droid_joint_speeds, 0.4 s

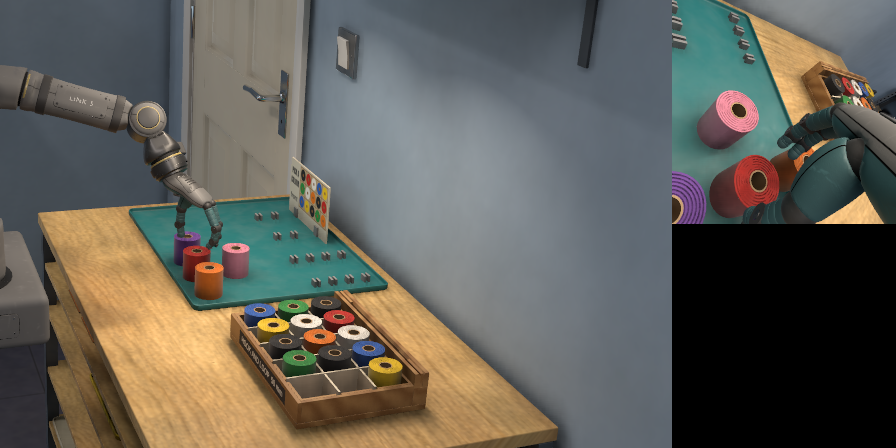R joints -91 71 -81 109 44 50 55, 464 123 81, 1 0 -100, 58 -82 0, 57, tips 12 5 104, 18 75 105, 3 74 105. Torso joints 572. Base. Camera -61 -1634 803, 38 85 -35, 92 -39 7

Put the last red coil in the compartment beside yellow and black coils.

[0.01, 0.00, 0.00, 0.00, 0.00, 0.00, 0.00, 0.29, 0.000, 0.000, 0.000, 0.000, 0.000, 0.000, 0.000, 0.000, 0.000, 0.000, 0.000, 0.000, 0.000]
